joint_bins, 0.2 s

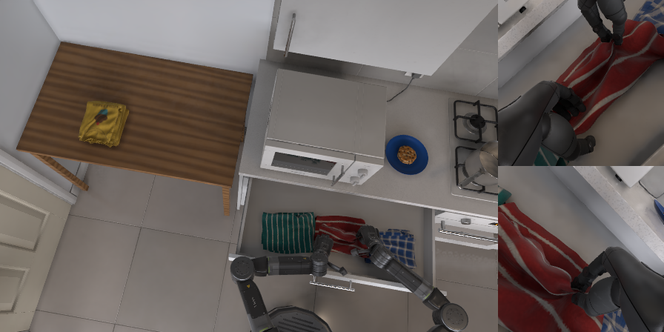R joints 101 29 -100 91 57 -57 60, 619 -68 811, 3 0 -100, 97 25 3, 0, tips 12 34 125, 24 47 125, 7 51 126, -10 43 56, -22 42 51. L joints 82 38 -82 113 42 -72 72, 524 71 786, 1 -12 -99, -99 15 -2, 40, tips 15 -19 124, 21 -74 125, 4 -75 125, -12 -75 122, -28 -77 109. Torso joints 179. Base. Camera 223 432 2441, 34 4 -94, 26 -96 5

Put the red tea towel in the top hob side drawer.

129 125 125 123 128 135 123 0 128 128 128 128 128 128 128 128 128 128 128 128 128 128 128 127 128 127 127 127 129 128 108 128 128 128 128 128 128 128 128 128 128 128 128 128 128 128 129 128 128 128
